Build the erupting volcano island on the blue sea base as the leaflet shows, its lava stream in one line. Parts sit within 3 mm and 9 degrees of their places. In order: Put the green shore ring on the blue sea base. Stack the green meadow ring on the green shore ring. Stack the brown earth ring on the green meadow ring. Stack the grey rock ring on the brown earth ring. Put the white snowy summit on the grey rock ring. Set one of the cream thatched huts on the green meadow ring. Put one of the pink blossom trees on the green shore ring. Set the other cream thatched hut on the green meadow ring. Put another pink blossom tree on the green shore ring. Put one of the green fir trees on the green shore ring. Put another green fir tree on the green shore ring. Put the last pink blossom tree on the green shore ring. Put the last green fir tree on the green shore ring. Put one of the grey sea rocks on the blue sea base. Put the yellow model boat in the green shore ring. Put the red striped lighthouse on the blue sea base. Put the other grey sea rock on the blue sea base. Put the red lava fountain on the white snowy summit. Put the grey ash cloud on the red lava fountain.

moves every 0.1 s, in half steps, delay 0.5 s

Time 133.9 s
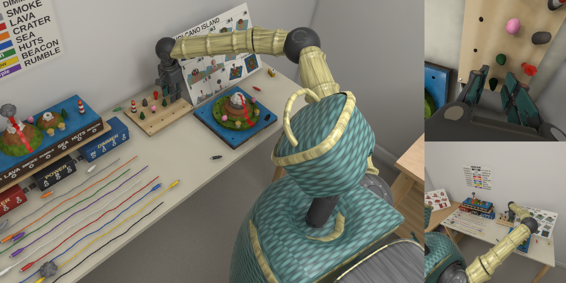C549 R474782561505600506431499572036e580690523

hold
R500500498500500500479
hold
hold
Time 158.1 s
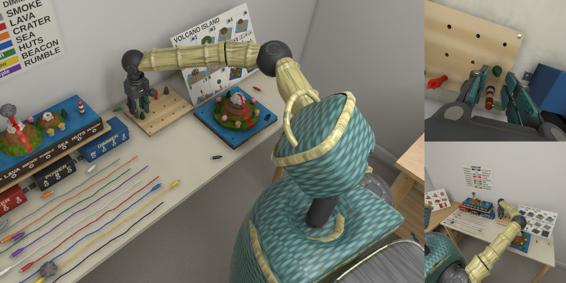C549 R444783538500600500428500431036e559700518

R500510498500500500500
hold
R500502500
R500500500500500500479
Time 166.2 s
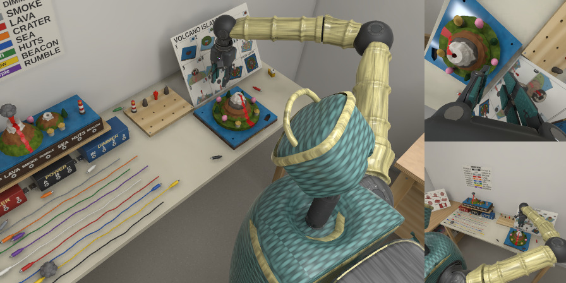C549 R519757559501600503411499546032e631679521

R403504536502518500500
R412508556504518499500
R422516567504516499500
R438534561502510499500
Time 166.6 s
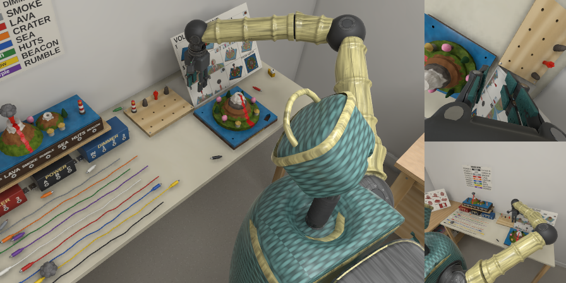C549 R496758553503600505418500557036e608676522

R455554551502506500500
R476576529
R495584511
R501572502
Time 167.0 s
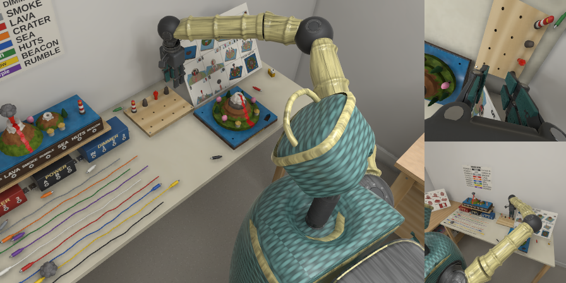C549 R474760560505600505427500568036e583680520

R502548500
R500524498502500500500
hold
R502498500
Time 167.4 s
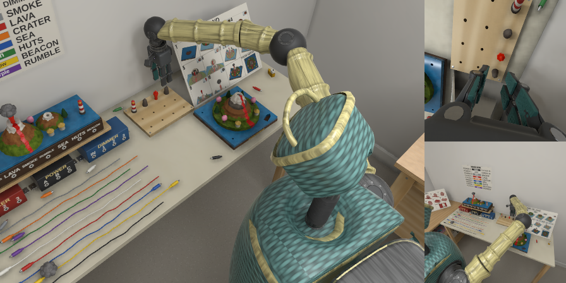C549 R464771571506600505431501572036e568691519

hold
hold
hold
hold
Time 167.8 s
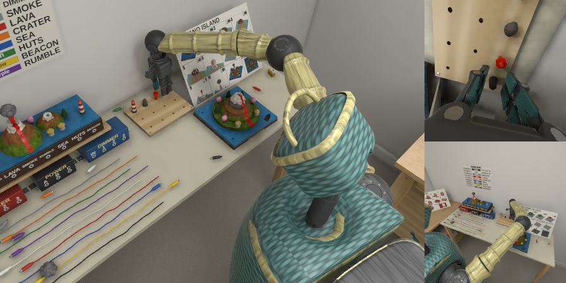C549 R464782571506600506431500572036e567696520

hold
hold
R500510500
R500520500
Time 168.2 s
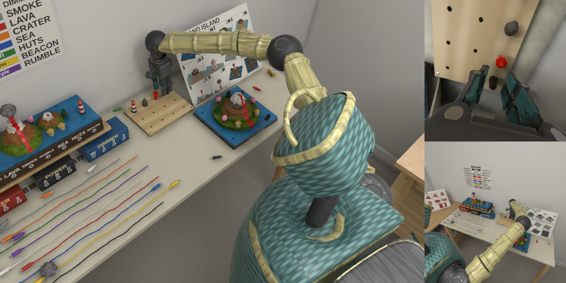C549 R464782571506600506431499572036e567696521

R500524500
R500520498
R500512498
R500504498500500500477
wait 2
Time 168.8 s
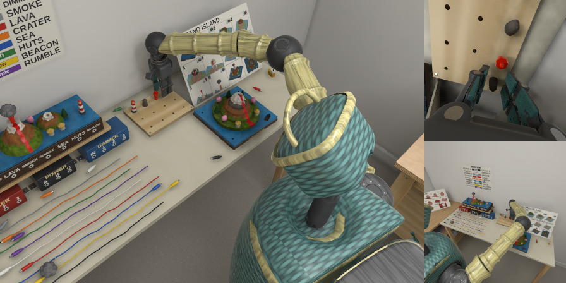C549 R464785571506600507431499572036e567698521

hold
R500496500
R500484500
R500466500
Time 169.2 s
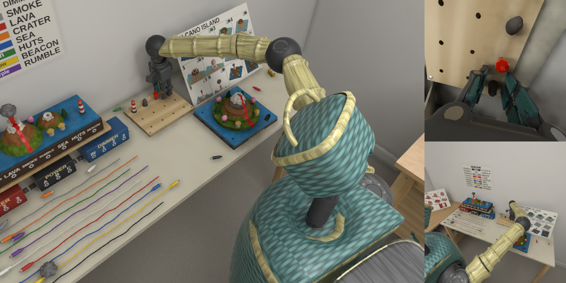C549 R464787571506600506431499572032e567699521

R501440496
R503418495
R508402492
R516400483
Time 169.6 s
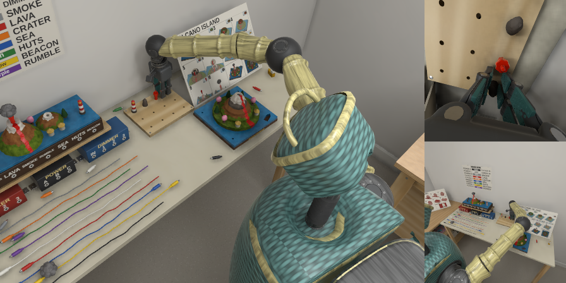C549 R464787571506600506431499572019e567699521

R528406472
R541420461
R556454448498504500500
R568488441498510500500
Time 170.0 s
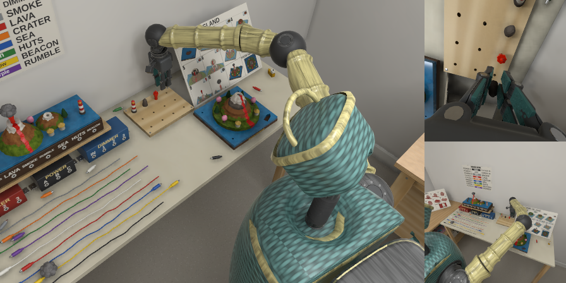C549 R465773570506600507431499572019e569692520

R574508452498522500500
R574514469498532500500
R571516489499538498500
R569518505499542498500
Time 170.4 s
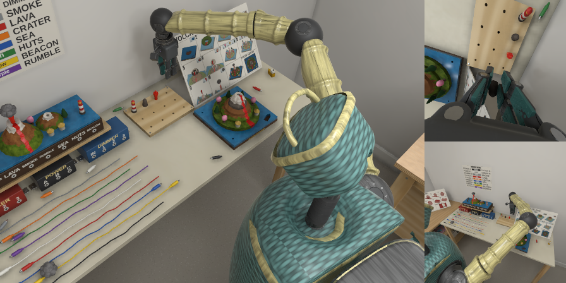C549 R472754563505600507431498572019e579680519

R568516517498542500500
R568514525498540500500
R564512532498540500500
R559512537500540500500
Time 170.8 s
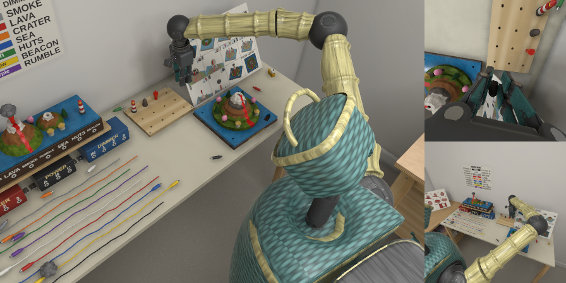C549 R487755554506600506446498584019e596673520

R558512539500542498500
R558510539500540500500
R558512539500540500500
R557512537500540500500
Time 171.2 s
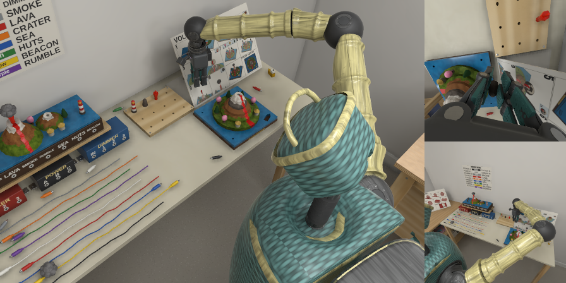C549 R502758558508600503474499597019e608673521

R557514537500540498500
R556516539500540498500
R556522539502540500500
R555528536502538500500
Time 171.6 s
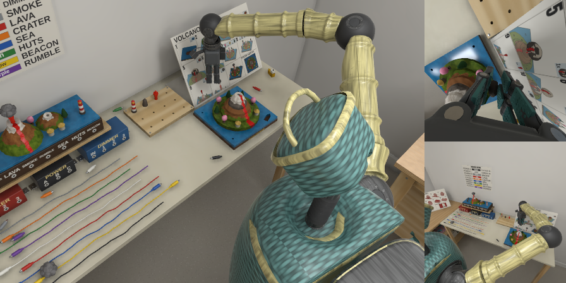C549 R516761566508600500505500600019e617674521

R551544533500530498500
R545560528500522498500
R525556516
R509540506
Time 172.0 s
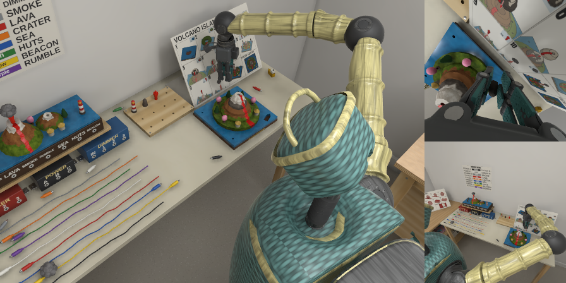C549 R529765575508600497536500593019e625676521

R500520498
R499506498
hold
hold
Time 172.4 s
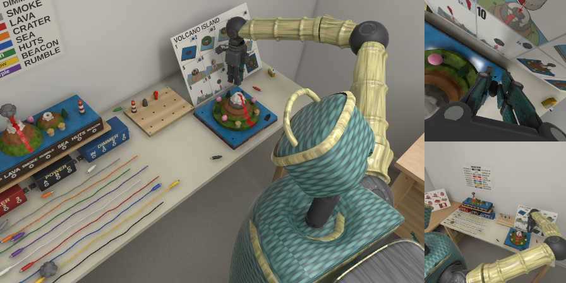C549 R539776581507600496555500584019e630680521

R499502498
R499506496
R499508496
R500506498
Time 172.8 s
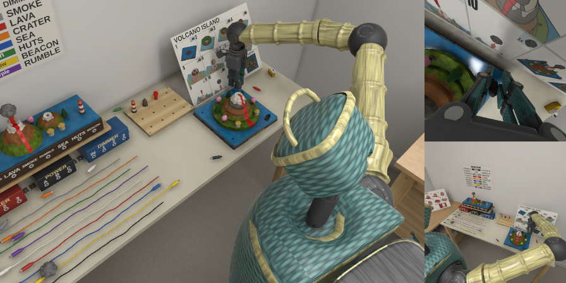C549 R540780582507600496554499584019e630683522

R500506500
R498508500
R498508500502502500500
R498508500
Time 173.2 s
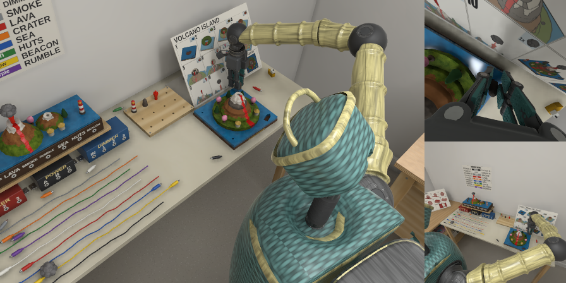C549 R540781581507600496554499584019e630683522

hold
R500500498
hold
hold
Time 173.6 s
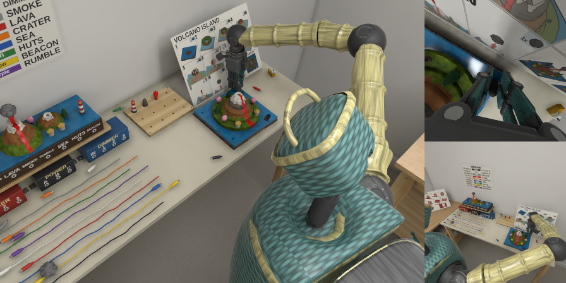C549 R540783581507600497555499584019e630684523

R500504500
R498508500
R499508498
R500504498500500500515
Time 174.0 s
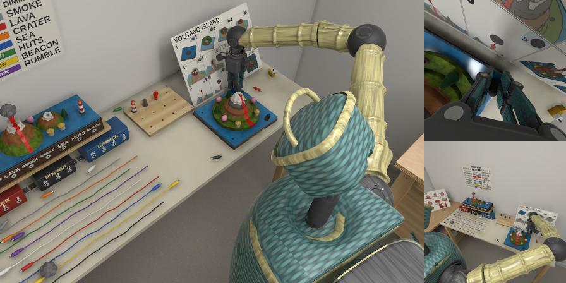C549 R540784581507600497555499583019e630684523

hold
hold
hold
R498496500
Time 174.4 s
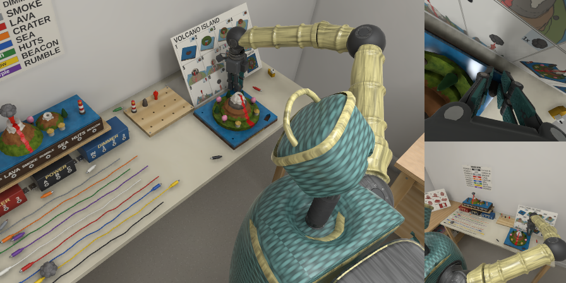C549 R539785581507600497555499583019e630684523

R498478500
R502458500
R510446509
R522446520500502500500
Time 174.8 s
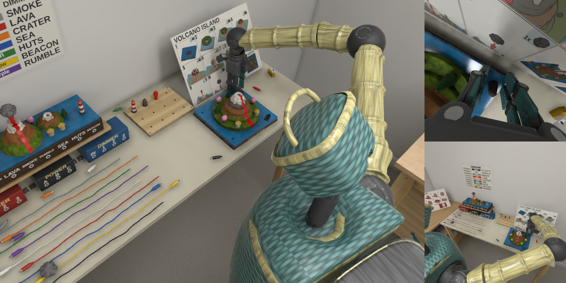C549 R540785581507600497555499583034e630685523

R545460542500512502500
R565478561501522504500
R578492569503528505500
R577500571503532503497
